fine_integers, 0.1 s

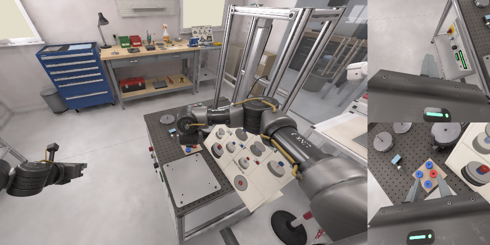R 638 -166 913, 60 -23 -77, -36 -93 0, 40. L 557 329 942, 65 -16 -74, -24 -97 0, 0. Base. Camera 133 -17 1477, 74 -16 -65, -21 -98 0
63822,-16612,91269,27927,-5176,10166,4026,55745,32902,94217,28361,-3436,10931,0,0,0,0

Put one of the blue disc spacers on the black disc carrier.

64191,-16377,90152,27973,-5058,10181,4026,55751,32892,94210,28367,-3439,10929,0,0,0,-4
